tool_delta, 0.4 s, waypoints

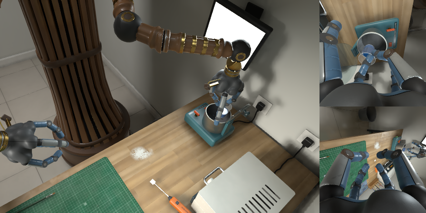R -298 721 443, 56 71 43, 82 -50 -26, 39, tips 0 -29 179, 29 0 179, 0 29 179, -29 0 179. L 340 753 714, 3 100 -1, -95 4 31, 0, tips 0 8 178, 116 0 177, 0 -8 178, -116 0 177. Camera 1762, 6 74 67, 100 -8 0

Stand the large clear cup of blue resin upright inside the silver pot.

R500500500500500500501t500500500i500500500m500500500r500500500 L500502563500500500500t500482488i500500501m500527481r499500500
